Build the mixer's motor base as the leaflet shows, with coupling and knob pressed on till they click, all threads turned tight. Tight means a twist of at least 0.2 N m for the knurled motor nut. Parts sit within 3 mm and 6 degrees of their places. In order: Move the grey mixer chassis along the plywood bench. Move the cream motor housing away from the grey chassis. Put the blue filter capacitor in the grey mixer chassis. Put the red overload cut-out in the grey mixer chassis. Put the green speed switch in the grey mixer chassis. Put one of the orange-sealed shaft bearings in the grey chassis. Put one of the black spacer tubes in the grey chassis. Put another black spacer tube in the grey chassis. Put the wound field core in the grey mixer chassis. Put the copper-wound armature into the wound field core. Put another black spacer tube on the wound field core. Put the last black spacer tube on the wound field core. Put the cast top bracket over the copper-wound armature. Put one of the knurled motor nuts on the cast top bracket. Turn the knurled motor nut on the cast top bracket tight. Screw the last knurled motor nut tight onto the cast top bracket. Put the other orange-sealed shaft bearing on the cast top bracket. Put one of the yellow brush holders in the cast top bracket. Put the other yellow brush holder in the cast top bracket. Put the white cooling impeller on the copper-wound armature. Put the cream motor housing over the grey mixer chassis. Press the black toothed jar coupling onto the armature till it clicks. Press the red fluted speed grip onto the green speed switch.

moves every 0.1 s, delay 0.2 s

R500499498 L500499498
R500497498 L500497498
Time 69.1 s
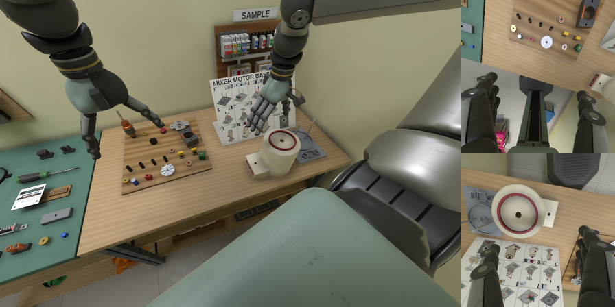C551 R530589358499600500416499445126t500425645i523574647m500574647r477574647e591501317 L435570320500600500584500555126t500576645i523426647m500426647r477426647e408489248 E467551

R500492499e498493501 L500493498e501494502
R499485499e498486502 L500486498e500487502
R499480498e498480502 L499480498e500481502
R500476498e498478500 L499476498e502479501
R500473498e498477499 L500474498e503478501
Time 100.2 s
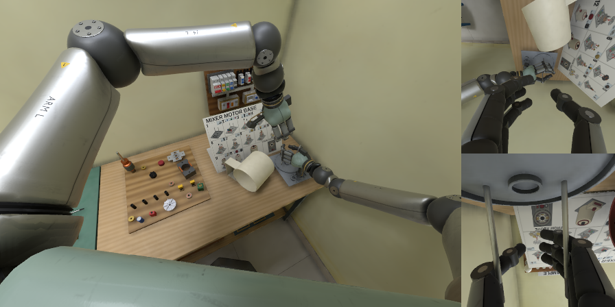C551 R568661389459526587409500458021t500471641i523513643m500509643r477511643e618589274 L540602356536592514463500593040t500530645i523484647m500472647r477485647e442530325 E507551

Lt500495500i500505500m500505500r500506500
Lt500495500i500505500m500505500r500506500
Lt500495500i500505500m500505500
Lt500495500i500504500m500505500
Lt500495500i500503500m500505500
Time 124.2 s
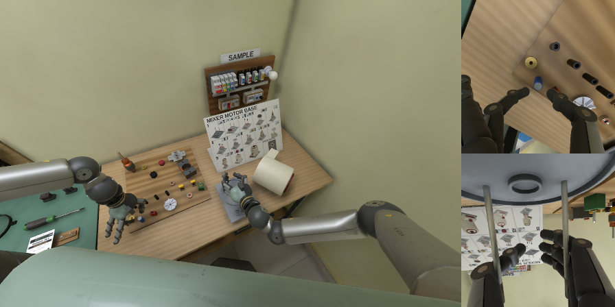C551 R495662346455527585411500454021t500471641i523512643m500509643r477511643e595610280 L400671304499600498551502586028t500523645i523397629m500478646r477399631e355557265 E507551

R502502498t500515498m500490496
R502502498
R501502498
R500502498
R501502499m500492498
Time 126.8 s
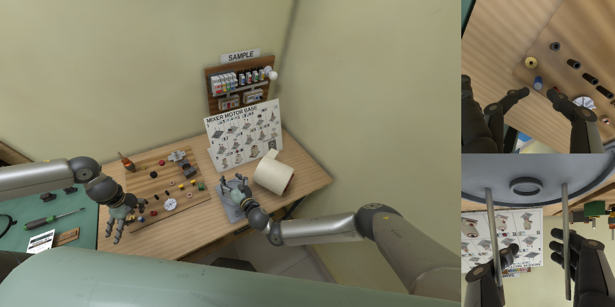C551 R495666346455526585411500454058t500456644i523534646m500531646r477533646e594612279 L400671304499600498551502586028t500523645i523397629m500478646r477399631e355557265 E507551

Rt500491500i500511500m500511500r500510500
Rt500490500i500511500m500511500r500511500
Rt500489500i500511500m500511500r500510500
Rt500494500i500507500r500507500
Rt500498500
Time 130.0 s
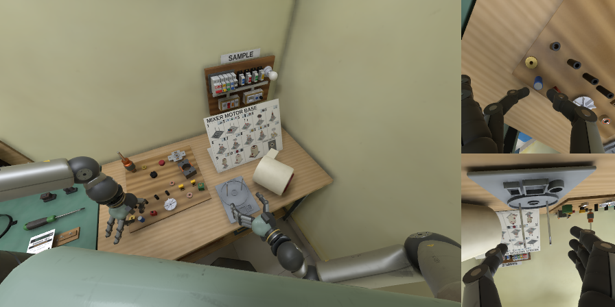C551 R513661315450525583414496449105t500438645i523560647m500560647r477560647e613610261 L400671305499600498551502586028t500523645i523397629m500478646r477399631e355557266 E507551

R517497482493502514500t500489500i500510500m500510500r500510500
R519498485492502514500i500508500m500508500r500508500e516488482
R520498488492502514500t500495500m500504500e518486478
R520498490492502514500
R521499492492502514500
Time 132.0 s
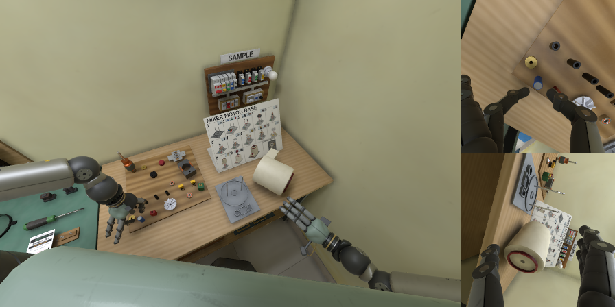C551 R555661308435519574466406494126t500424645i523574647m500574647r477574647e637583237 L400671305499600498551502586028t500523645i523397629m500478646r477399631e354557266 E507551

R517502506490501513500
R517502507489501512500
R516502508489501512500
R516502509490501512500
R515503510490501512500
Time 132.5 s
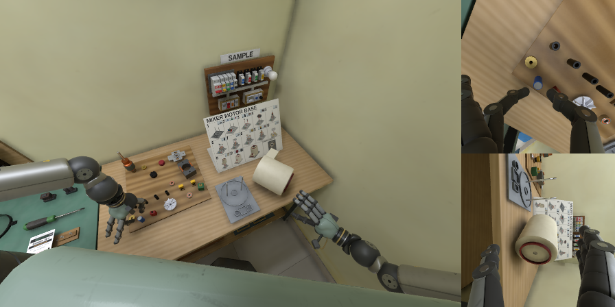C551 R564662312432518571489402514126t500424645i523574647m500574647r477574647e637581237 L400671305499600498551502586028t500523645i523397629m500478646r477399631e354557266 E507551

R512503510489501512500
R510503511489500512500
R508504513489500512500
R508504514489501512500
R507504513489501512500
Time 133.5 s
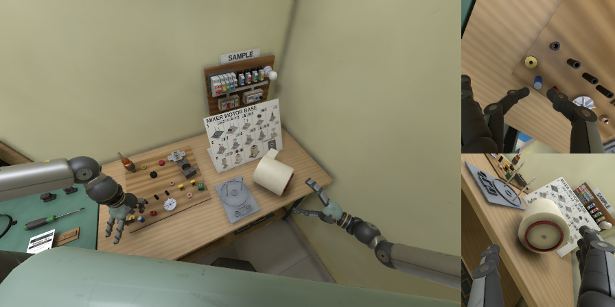C551 R574666325426514566531421553126t500424645i523574647m500574647r477574647e635586241 L400671305499600498551502586028t500523645i523397629m500478646r477399631e354557266 E507551

R501503510489501511500e495507508
R501503508488500511500e495507509
R500502507488500511500
R501502507488500510500
R500502506488500510500
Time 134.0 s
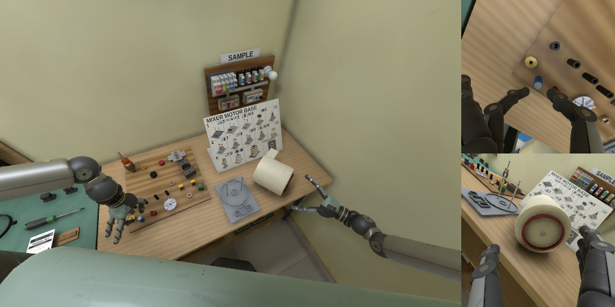C551 R575668330423513562546443568126t500424645i523574647m500574647r477574647e632590245 L400671304499600498551502586028t500523645i523397629m500478646r477399631e354557266 E507551

R500501506488500511500
R500501505488500511500
R500501504488500510500
R500501502488500510500
R501501501487500510500
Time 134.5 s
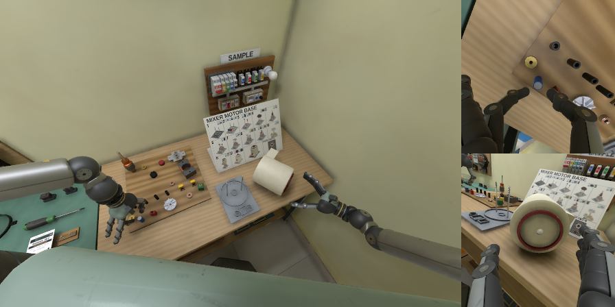C551 R575669334420511559554471579126t500424645i523574647m500574647r477574647e630594246 L400671304499600498551502586028t500523645i523397629m500478646r477399631e354557266 E507551

R500500501488500510500
R500499501490499508500
R500500501493499506500
R500499501497499503500
hold
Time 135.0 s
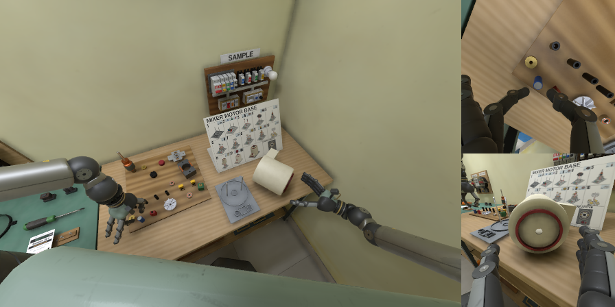C551 R575670335418510556556498583126t500424645i523574647m500574647r477574647e628596246 L400671304499600498551502586028t500523645i523397629m500478646r477399631e354557266 E507551

R500499499500500500500
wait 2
Rt500496497i500504498m500505498r500504498
Rt500487491i500514492m500514492r500514492
Rt500478484i500523486m500522486r500523486
Rt500477482i500523484m500523484r500523484
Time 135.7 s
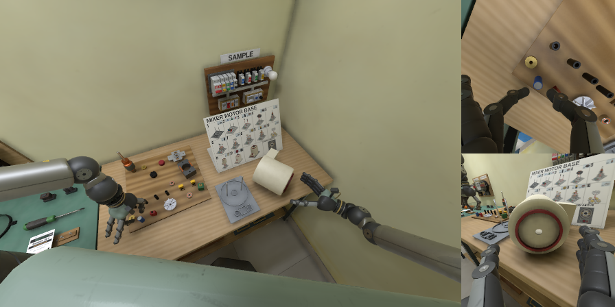C551 R575670335417509555556500583126t500424645i523575646m500575646r477575646e628597247 L400671304499600498551502586028t500523645i523397629m500478646r477399631e354557266 E507551

hold
Ri500508494
hold
hold
R495500504t500501501i500498501m500498501r500498501
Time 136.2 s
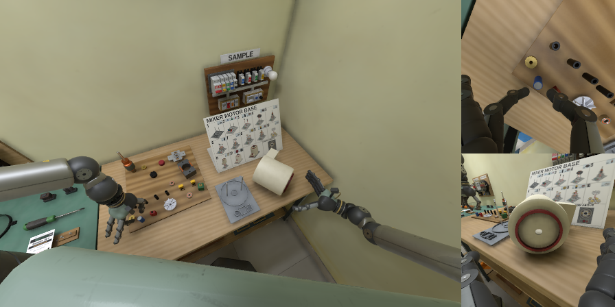C551 R575670335417509555556500583126t500400627i523601630m500601629r477601630e628597247 L400671304499600498551502586028t500523645i523397629m500478646r477399631e354557266 E507551

R490500509501500501500t500505505i500493504m500494504r500494504
R486499512t500508508i500490506m500491506r500491506
R484500512501501501500t500511510i500489507m500493504r500494503
R485500511t500506504i500495503r500496502
R486500509t500506504i500496503m500496502r500497502
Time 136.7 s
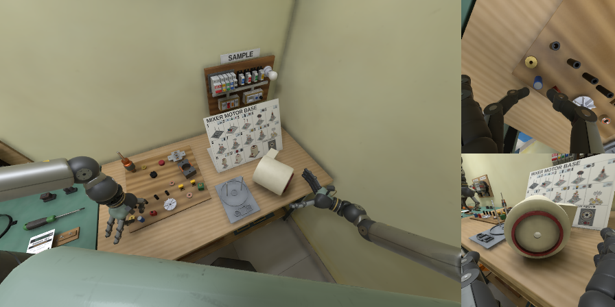C551 R571670339417508555555500583126t500402629i523596633m500596633r477595633e626599249 L400671304499600498551502586028t500523645i523397629m500478646r477399631e354557266 E507551

R487499508i500497502m500496503r500496503
R488499507t500508505i500495502m500498501r500496502e495502511
R490499506t500499500i500499501m500499501r500498501
R493499504t500502501i500498501m500497501r500498501
R497499501t500513507i500492505m500491505r500492505
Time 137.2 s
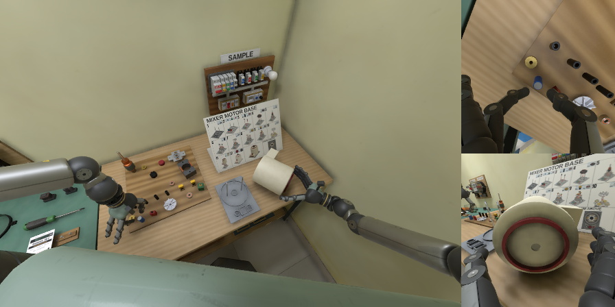C551 R564670344417507556556500583126t500411636i523588638m500589637r477588637e623601253 L400671304499600498551502586028t500523645i523397629m500478646r477399631e354557266 E507551

Rt500499500i500501500m500499501r500501500
hold
Rt500495497i500501500m500502499r500501500
Ri500494504m500497503r500495504
Rm500496503r500495504
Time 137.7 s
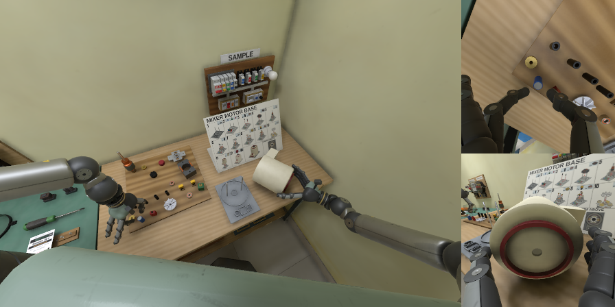C551 R562670346418507556556500583126t500413638i523586639m500586639r477586639e623601254 L400671304499600498551502586028t500523645i523397629m500478646r477399631e354557266 E507551

Ri500494504m500495503r500494504
Ri500494504m500494504r500493504
Ri500494503m500495503r500492504
Ri500493503m500495503r500493503
Ri500493501m500494503r500494502
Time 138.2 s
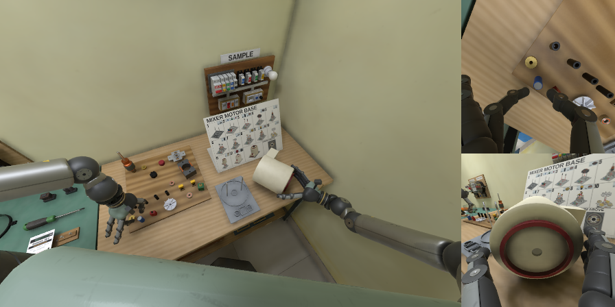C551 R562670346418507556556500583126t500411637i523579644m500582642r477580644e623601254 L400671304499600498551502586028t500523645i523397629m500478646r477399631e354557265 E507551

Ri500495501r500495501
Ri500500501m500495502r500495500
Ri500502500m500495501r500495500
Rm500501500r500495500
Rr500495500
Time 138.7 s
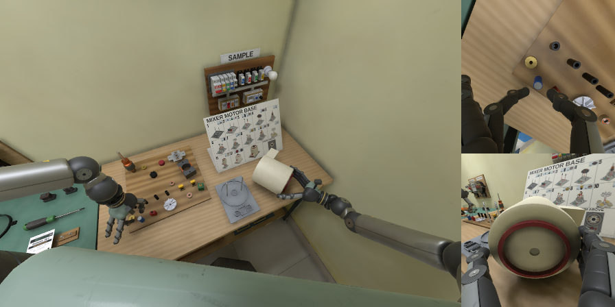C551 R562670346418507556556500583126t500411637i523572647m500575646r477570647e623601254 L400671304499600498551502586028t500523645i523397629m500478646r477399631e354557265 E507551

Rt500503502m500499500r500499500
Rt500518509i500491503m500488503r500492502
Rt500534513i500481505m500479505r500482504
Rt500546512i500475505m500474505r500473503
R500499500501500500500m500473505r500472503
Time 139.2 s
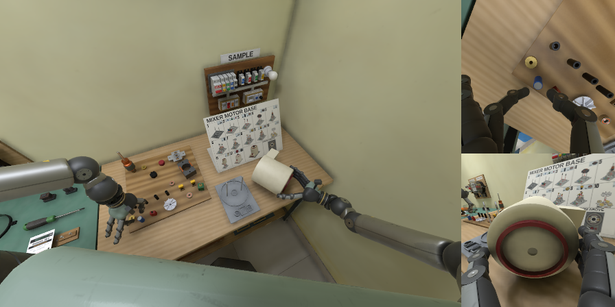C551 R562670346417507556556500583126t500413638i523571647m500571647r477567646e623601254 L400671304499600498551502586028t500523645i523397629m500478646r477399631e354557265 E507551

Rt500552511i500474501m500468502r500466500
Rt500549507i500476499m500473500r500473499
Rt500535498i500483496m500483496r500485497
Rt500527491i500484495m500484495r500486496
Rt500524487i500481494m500481494r500482495
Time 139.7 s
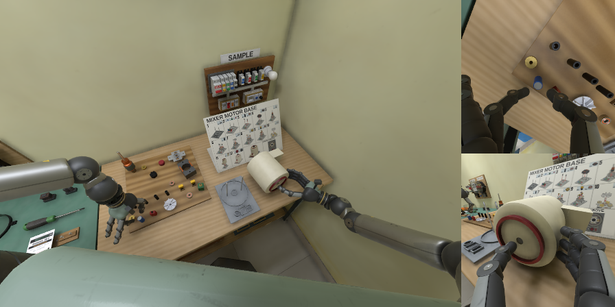C551 R562670346417507556556500583065t500459651i523543650m500541650r477536648e623601254 L400671304499600498551502586028t500523645i523397629m500478646r477399631e354557265 E507551

Rt500528482i500473493m500472493r500474494
Rt500527482i500467492m500465491r500466492
Rt500523487i500479496m500477496r500478496
Rt500509496i500493499m500490498r500492498
Rt500495501i500508500m500505499r500509499
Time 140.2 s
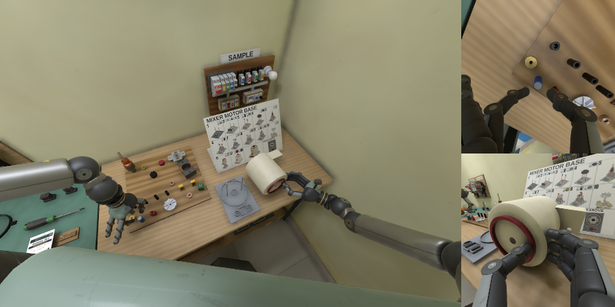C551 R562670346418507556556499583024t500481643i523520645m500522646r477518646e623601254 L400671304499600498551502586028t500523645i523397629m500478646r477399631e354557265 E507551

Rt500491502i500511501m500508500r500512500
Rt500491502i500511501m500508500r500513500
Ri500506500r500507500
Rt500497500i500502500m500502500r500502500
Rt500499500
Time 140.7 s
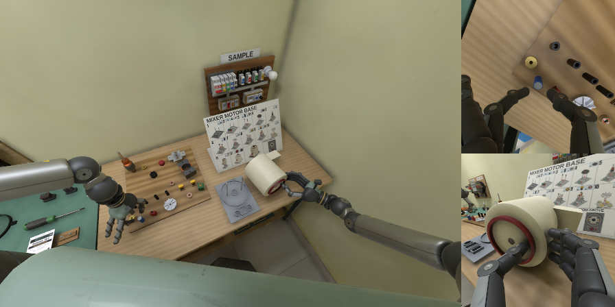C551 R562670346417507556556500583037t500473645i523526647m500527647r477526647e623601254 L400671304499600498551502586028t500523645i523397629m500478646r477399631e354557265 E507551

R503499498m500499500
R506499495
R509498493
R512498491m500501500r500501500
R513498491t500496500i500504500m500504500r500504500
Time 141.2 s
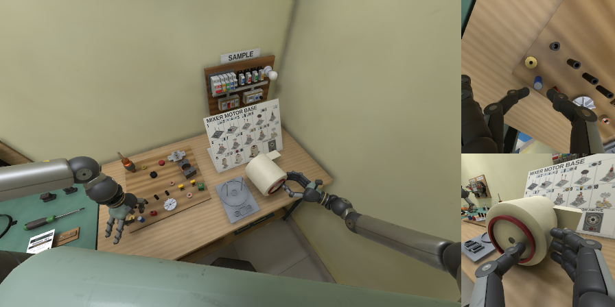C551 R563670345417507556556500583041t500470645i523529647m500528647r477528646e623601254 L400671304499600498551502586028t500523645i523397629m500478646r477399631e354557265 E507551

R512498491t500493500i500507500m500508500r500508500
R510498492t500490500i500510500m500510500r500510500
R507499494t500488500i500511500m500511500r500511500
R504499497t500487500i500512500m500511500r500512500
Rt500487500i500512500m500512500r500512500
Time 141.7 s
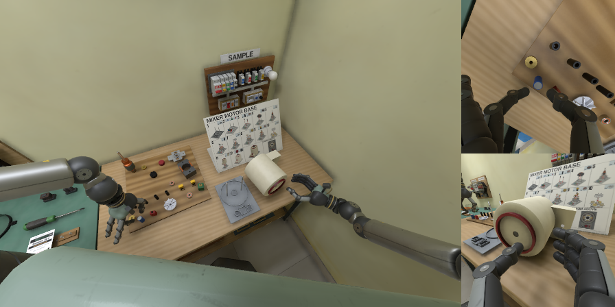C551 R569669341418507556556499583053t500464645i523535647m500535647r477535646e625599250 L400671304499600498551502586028t500523645i523397629m500478646r477399631e354557266 E507551

R500499499t500487500i500512500m500512500r500512500
Rt500488500i500512500m500512500r500511500
Rt500488500i500512500m500511500r500511500
Rt500488500i500511500m500511500r500511500
Rt500487500i500511500m500511500r500512500
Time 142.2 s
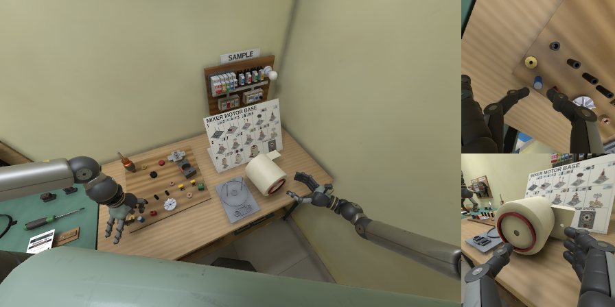C551 R570669340417507556556500583089t500447645i523553647m500553647r477553647e626599250 L400671304499600498551502586028t500523645i523397629m500478646r477399631e354557265 E507551

Rt500487499i500511499m500511499r500512499
Rt500489499i500511499m500511499r500511499
Rt500489498i500511498m500511498r500511498
Rt500488496i500511496m500511496r500510496
R499500499t500488494i500510494m500511494r500510494
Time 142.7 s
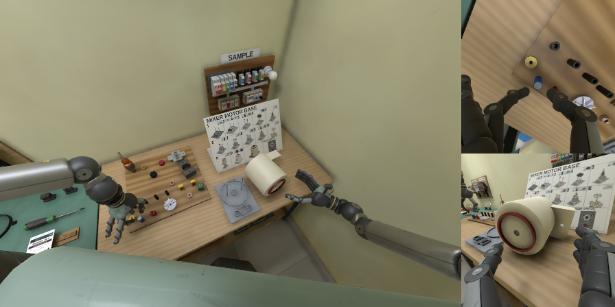C551 R570669340417507556556500583124t500429645i523571647m500570647r477571646e626599250 L400671304499600498551502586028t500523645i523397629m500478646r477399631e354557266 E507551

Rt500488492i500511493m500511493r500511493
Rt500487491i500511492m500511492r500512492
Rt500487490i500512492m500512492r500512492
Rt500489491i500510493m500510493r500510493
Rt500493494r500506496
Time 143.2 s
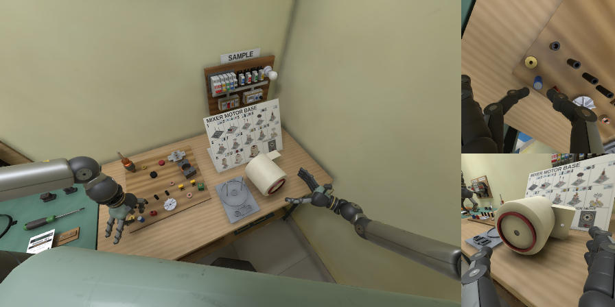C551 R570669340417507556556500583126t500413637i523587639m500587639r477587638e626600250 L400671304499600498551502586028t500523645i523397629m500478646r477399631e354557265 E507551

Rt500499499i500500499m500500499r500500499
R498499498500501500500r500499501
R495499496500504500500t500501501
R489499493500508499500
R483500490500511499500
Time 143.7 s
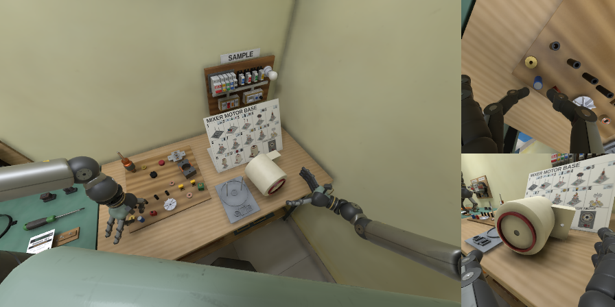C551 R570669340418507557557500582126t500404630i523594634m500593634r477594634e626599250 L400671304499600498551502586028t500523645i523397629m500478646r477399631e354557265 E507551

R480500488500513500500
R480500487501514501500
R482500489501513501500e496509492
R485500491501511502500e494510495
R487500492502509502500
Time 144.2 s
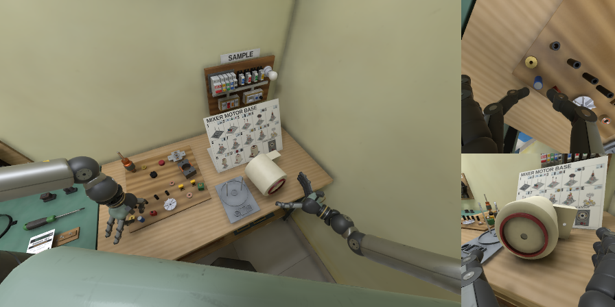C551 R561670336431507572572499569126t500404631i523593634m500593634r477594634e627600243 L400671304499600498551502586028t500523645i523397629m500478646r477399631e354557266 E507551

R489500493502507502500
R492499495502505501500
R496500497501503501500
R498500498501502501500
hold
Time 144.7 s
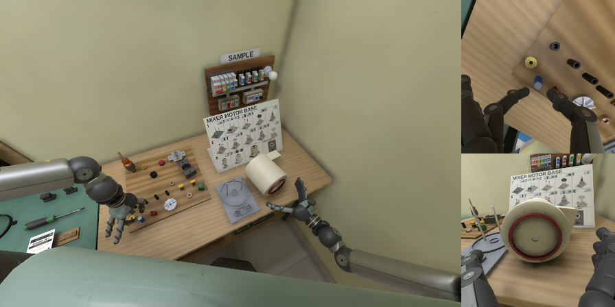C551 R555670333443503582582500557126t500404631i523593634m500593634r477594634e624605240 L400671305499600498551502586028t500523645i523397629m500478646r477399631e355557266 E507551

hold
hold
R500499500
R496499505
R493500510t500501501i500498502m500498502
R491500513t500505504i500495504m500495504r500496502
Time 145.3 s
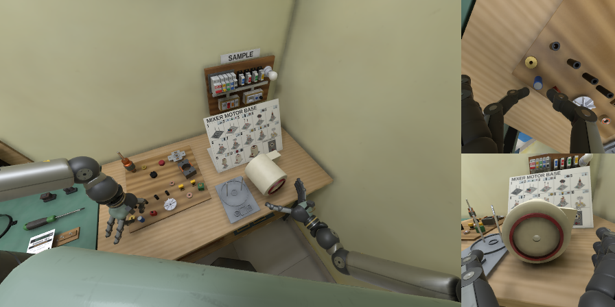C551 R555670332445502583583500555126t500404631i523593634m500593634r477594634e623606240 L400671305499600498551502586028t500523645i523397629m500478646r477399631e354557266 E507551

R490499514
R491499513t500505504m500497502r500496502
R492499512t500501501r500499501
R494499509t500506504i500496502m500496502r500495503
R495499506t500501501i500500499m500499500r500499501
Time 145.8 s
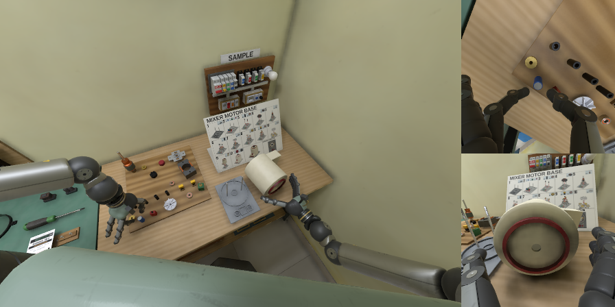C551 R550670339445502583583500555126t500408634i523588638m500588638r477591636e620609244 L400671305499600498551502586028t500523645i523397629m500478646r477399631e355557266 E507551

Rt500503502i500499501m500498501r500498501
R500499500t500499500i500502499m500502499
hold
hold
R500500499t500504503i500498502m500499501
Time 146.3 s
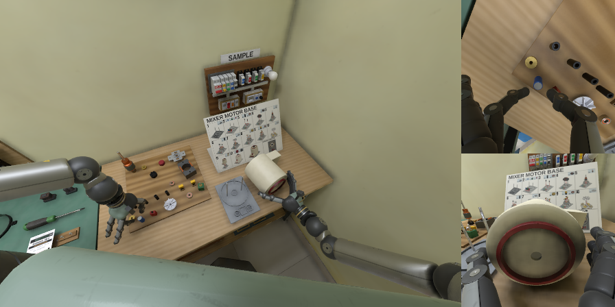C551 R548670343445502583583500555126t500410636i523587638m500587638r477588637e619610245 L400671304499600498551502586028t500523645i523397629m500478646r477399631e355557266 E507551

R500501499t500507505i500495504m500495504r500497503
Rt500509506i500494504
Rt500504502i500493504m500494504r500496503
Ri500493504m500494504r500494504
Rm500497502r500494504
Ri500495503m500499500r500494503
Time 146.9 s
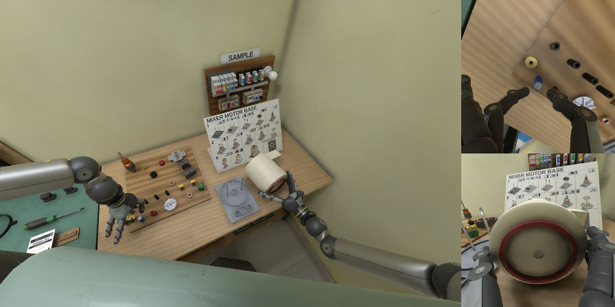C551 R548670343445502583583500555126t500416641i523582642m500583642r477585640e619610246 L400671305499600498551502586028t500523645i523397629m500478646r477399631e355557266 E507551

Ri500495503r500494504
Ri500499500r500494503
Rr500495502
Ri500498501r500498501
Rt500507503i500494502m500497501r500497501
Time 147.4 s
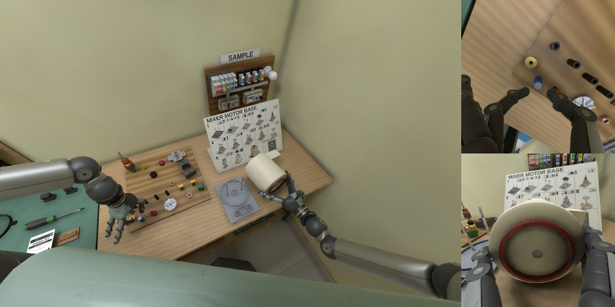C551 R548670343445502583583500555126t500416640i523577645m500581642r477577645e619610245 L400671305499600498551502586028t500523645i523397629m500478646r477399631e355557266 E507551

Rt500513506i500492504m500494503r500494503
Rt500516507i500490504m500492504r500490504
Rm500494503
Rt500515506i500490503r500490503
Rm500494502
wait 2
Rt500519507i500489504m500492503r500489504
Rt500531510i500482506m500486506r500482506
Rt500536510i500479506m500483506r500479506
hold
Rt500536510
hold
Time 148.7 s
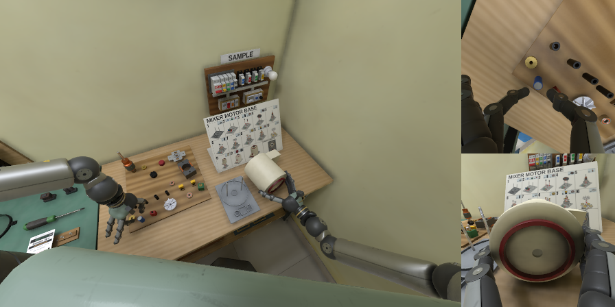C551 R548670343445502583583500555126t500419642i523574646m500577644r477574646e619610246 L400671305499600498551502586028t500523645i523397629m500478646r477399631e355557266 E507551

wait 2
R502496501498500498500
R504492502495500496500
R505488503494500496500
R505487503493500495500e516477504
R506486503492499494500e517474505
R507484505491498494500
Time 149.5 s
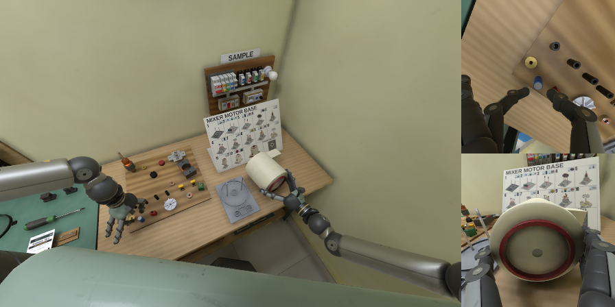C551 R549668344445509583583500555126t500419642i523574646m500577644r477574646e623605246 L400671304499600498551502586028t500523645i523397629m500478646r477399631e355557266 E507551

R507485505491496493500
R507484506491495493500
R508485506490494492500
R508485506490492492500
R508485506490491491500
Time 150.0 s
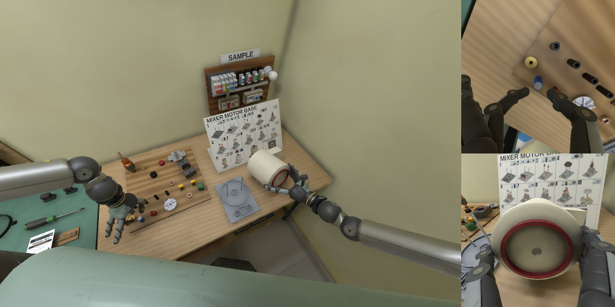C551 R552661346443529577580500560126t500419642i523573647m500576645r477573647e632590247 L400671304499600498551502586028t500523645i523397629m500478646r477399631e354557265 E507551

R507485506490491491500
R508485508490491490500
R509486508490490489500
R509487508490490488500
R508489507490490488500
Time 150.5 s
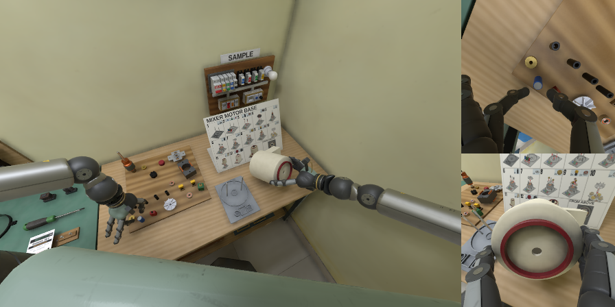C551 R556654350439553560570500572126t500419642i523573647m500576645r477573647e636578251 L400671304499600498551502586028t500523645i523397629m500478646r477399631e354557265 E507551

R507489508491490488500
R507490508491490487500
R507491507492490487500e488485533
R508492507492490486500
R507494507493490486500
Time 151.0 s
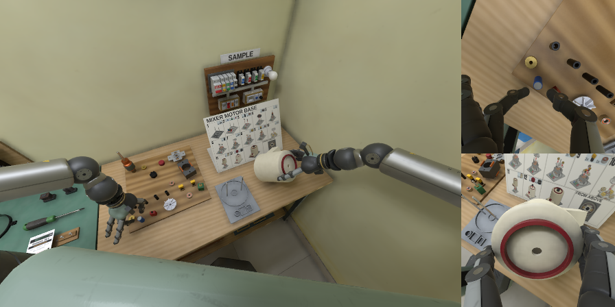C551 R560649354445575537555500583126t500419642i523573647m500576645r477573647e633570263 L400671304499600498551502586028t500523645i523397629m500478646r477399631e354557265 E507551

R506495507494490486500
R506497507494489487500
R507497507495488487500
R506498506496488487500
R505499505497489487500
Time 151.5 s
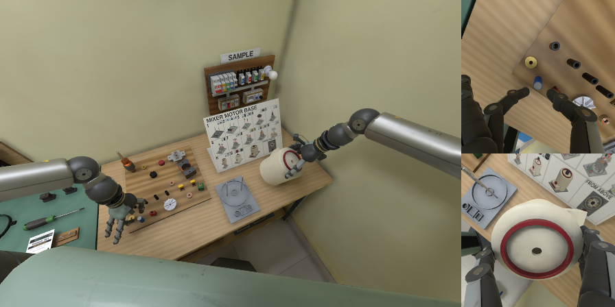C551 R564647358461591516538500592126t500419642i523573647m500576645r477573647e624563280 L400671304499600498551502586028t500523645i523397629m500478646r477399631e354557265 E507551

R504499504497488487500
R503500502498488487500
R500501501499488488500
R499501500499487489500e478491518
R499502499499487490500e479487515 Le501499503
